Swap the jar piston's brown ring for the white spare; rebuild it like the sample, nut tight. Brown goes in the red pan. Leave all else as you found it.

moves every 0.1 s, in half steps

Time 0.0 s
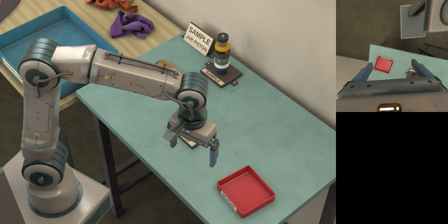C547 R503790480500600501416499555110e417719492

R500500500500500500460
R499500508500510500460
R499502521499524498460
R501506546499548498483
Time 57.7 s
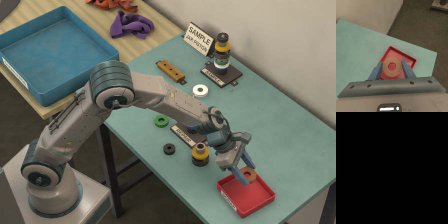C547 R545847501552582477460500408053e456736491

R510538487
R502520496
hold
R498502501
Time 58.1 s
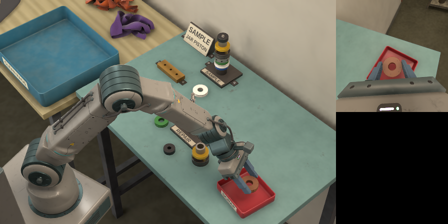C547 R547852499552582476458500409053e460739491

hold
hold
R500514500
R500530500
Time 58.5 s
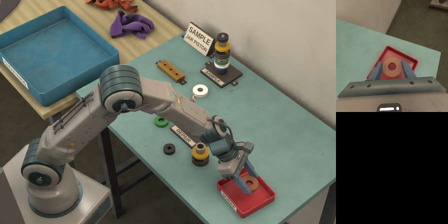C547 R547853499552582476458500409053e461740491

R500548500
R501554502
R498546501500500497500
R500530500e517518499
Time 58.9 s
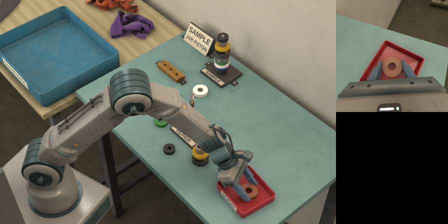C547 R547862499552582476458500409053e466745493

R498514501
hold
hold
R500500500
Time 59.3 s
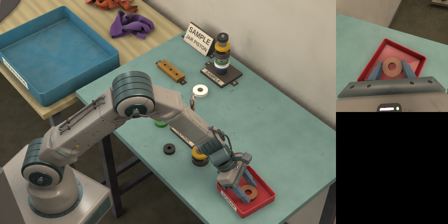C547 R547864499553582476458500409053e467746493

R500500500500500500510
R500500500500500500506
hold
hold
R500496500
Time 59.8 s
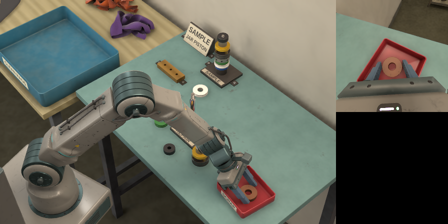C547 R547864499552582476458500409059e467746493

R500482500
R498462501500500500525
R496440508500498500500
R494426521498494501500
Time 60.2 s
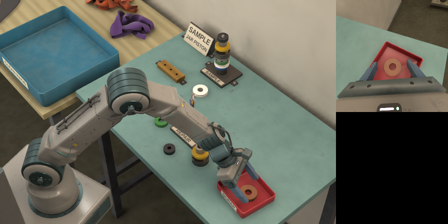C547 R546860499553582476458500409083e463742493

R486420548498490501500
R477422576500488500500
R471432594500488500500
R471440602500488500500e467476517
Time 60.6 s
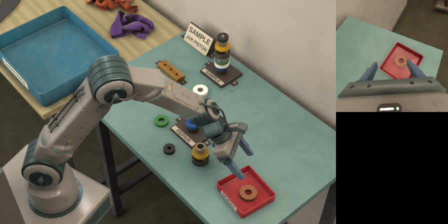C547 R543842513554582480466500406084e453734495

R469450606501486502500
R469454609500486500500
R466460612500486500500
R467462613500488500500
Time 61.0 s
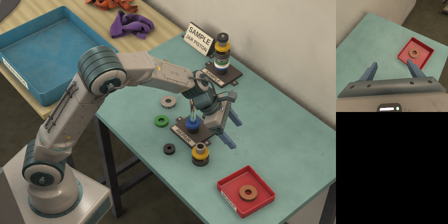C547 R536833535556582486475500403084e448731500

R467468613500488500500
R468474615500486500500
R467480616500486500500
R467484616501486502500
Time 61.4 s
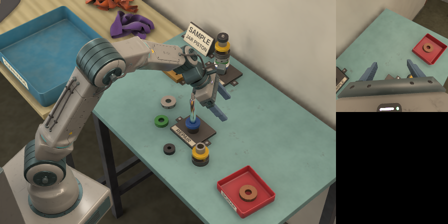C547 R530828555557582490483500401084e448731507

R465490618501488502500e515518540
R465496618500488500500e520524543
R467506616502486499500
R467516616502486499500
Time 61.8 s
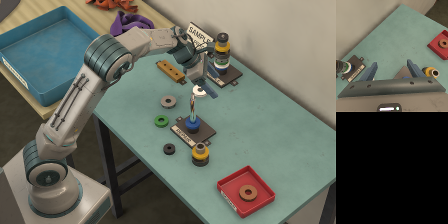C547 R523826582557582496493500400084e451736516

R467530613500486500500
R469542609500486500500
R473558595500488500500
R476572580502488499500
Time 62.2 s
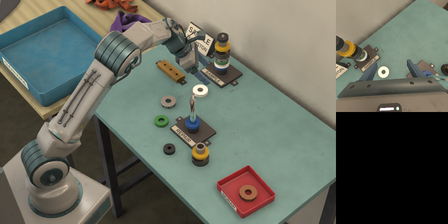C547 R517833601557582501501500400084e455744530

R483588561502488499500
R487596544500488500500e525552542
R494584524500490500500e524544529
R498564510501492502500
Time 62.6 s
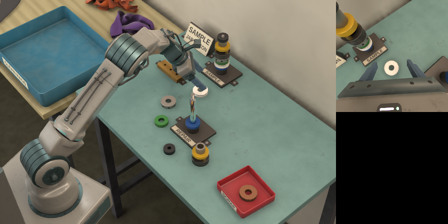C547 R514851613557582505509499400084e460755539

R500538503
R498524501
hold
R500504500
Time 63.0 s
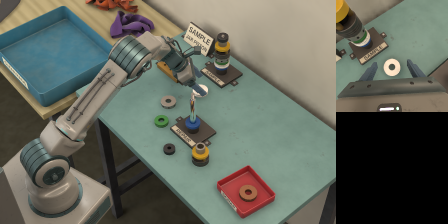C547 R513858614557582507512500401084e461758541

hold
hold
hold
R500512500
R500524503
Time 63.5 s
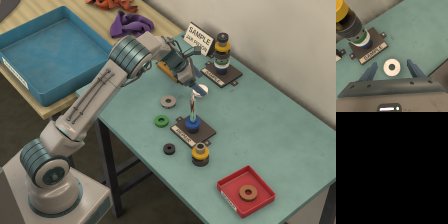C547 R514859614557582507512500401084e461758541

R500530503
R500526503
R500516500
hold
